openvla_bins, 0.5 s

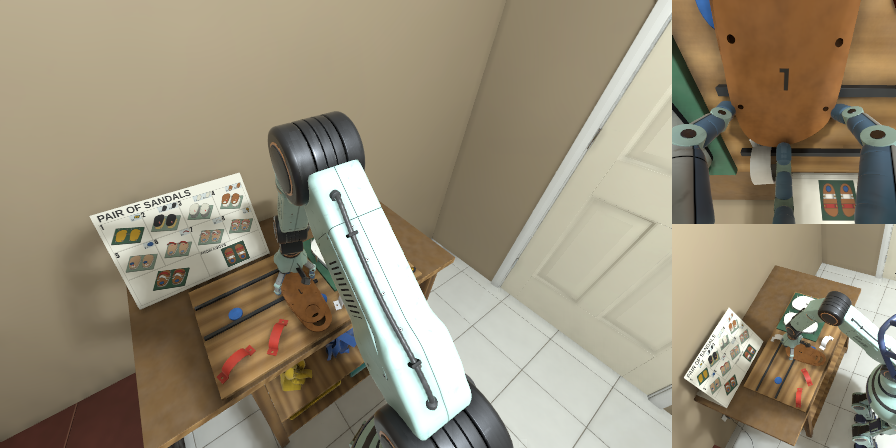R -145 163 877, -13 61 78, -99 -3 -14, 84, tips 0 -67 148, 55 34 148, -15 9 147. Base. Camera 737, 0 -76 -65

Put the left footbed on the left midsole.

128 113 117 128 128 128 122 128 130 128 128 128 128 128 128 128 128 128 128
